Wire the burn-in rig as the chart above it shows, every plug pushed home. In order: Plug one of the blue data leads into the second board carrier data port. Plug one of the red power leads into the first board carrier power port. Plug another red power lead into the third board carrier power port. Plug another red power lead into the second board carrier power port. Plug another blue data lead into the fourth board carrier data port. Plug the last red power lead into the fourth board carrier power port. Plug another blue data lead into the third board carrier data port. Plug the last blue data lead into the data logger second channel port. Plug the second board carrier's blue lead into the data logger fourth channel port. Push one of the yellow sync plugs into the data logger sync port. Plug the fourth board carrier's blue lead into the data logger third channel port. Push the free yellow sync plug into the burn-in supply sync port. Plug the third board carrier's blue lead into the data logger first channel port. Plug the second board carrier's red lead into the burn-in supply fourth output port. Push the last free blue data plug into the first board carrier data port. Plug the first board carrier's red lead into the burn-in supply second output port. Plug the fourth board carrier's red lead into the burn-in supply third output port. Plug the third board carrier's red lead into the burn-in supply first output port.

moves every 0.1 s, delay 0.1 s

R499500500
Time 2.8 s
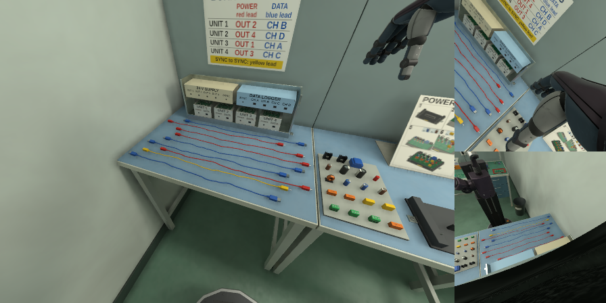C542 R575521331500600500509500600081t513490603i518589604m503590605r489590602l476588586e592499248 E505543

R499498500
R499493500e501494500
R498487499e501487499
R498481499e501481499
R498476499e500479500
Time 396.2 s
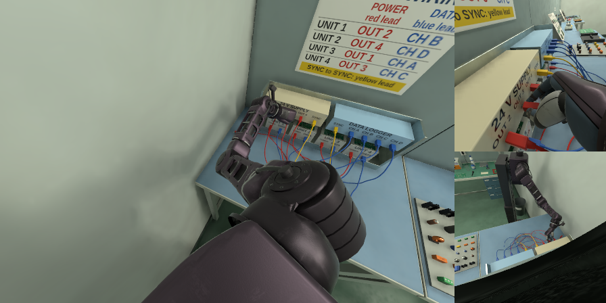C555 R571623389535567565588500453000t506539600i512557606m505538553r491536547l482535543e505608313 E455555

hold
hold
hold
hold
R497503510t511524485i510455475
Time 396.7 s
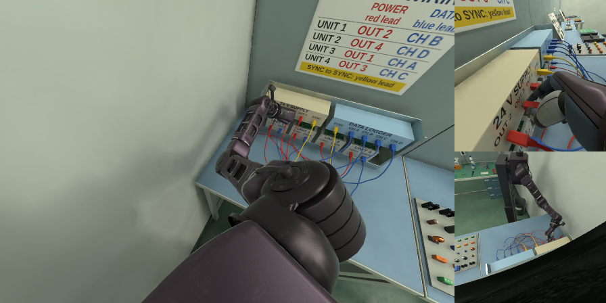C555 R571623390535567566588500453000t506540600i512558606m505538553r491536547l482535543e505608313 E455555

R497504511i510455474
R497505512
R497505512i510454474
R498504512
R497503510
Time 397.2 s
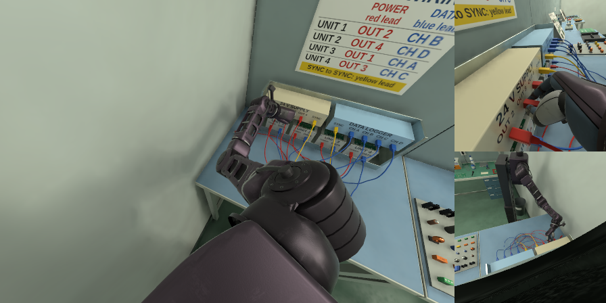C555 R571624390535567566588500453000t509543599i512561606m505538553r491536547l482535543e505608313 E455555

hold
hold
R500502505t507518488i510452475
R502501500t507516490i510454478
R504500497t507515491i509456480
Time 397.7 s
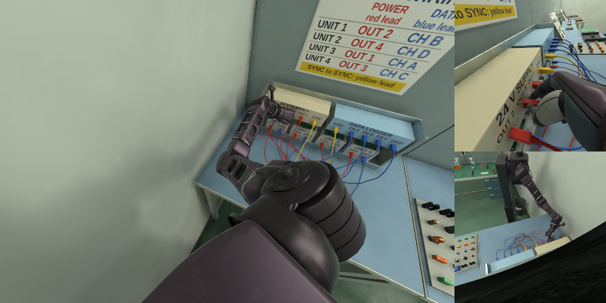C555 R571624389534567566589500454000t510542599i512561606m505538553r491536547l482535543e505608312 E455555

R504500494t506516491i508458481
R503500495t506517491i508460482
Ri507463483
hold
Ri507466483
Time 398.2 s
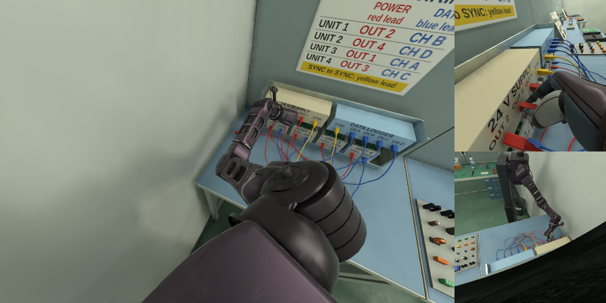C555 R573624387534567567589500455000t511535602i513554606m505538553r491536547l482535543e505609310 E455555

R500500500t504521489i506467483
Rt503514494i504475489m500500502r500500501l500500501
Rt502498500i501491496m500500504r500498504l500499503
Rt502487502i500504499m500498507r500497506l501498506
Rt502486502i499506499m500499507r500498507l500499504
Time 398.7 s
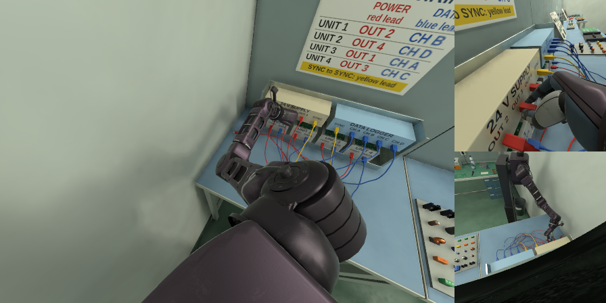C555 R573624387534567567589500455002t512530603i513553605m505537556r492535550l482534545e505609310 E455555

Rt501486502i499507500
Rt500494501i499504500m500501503l500500501
Rt500499500i500501500m500500502l500500501
R500498498i500499500r500500501
R497496493l500500501
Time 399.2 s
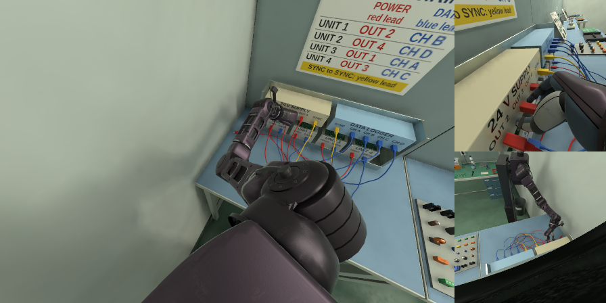C555 R573624387534567567589500455016t513519605i513559605m506536562r492534555l482533548e505610309 E455555

R493493487500499500500
R488488480501495500500
R485486477502491500500l501500501
R486488481502487501500
R489491488503483501500
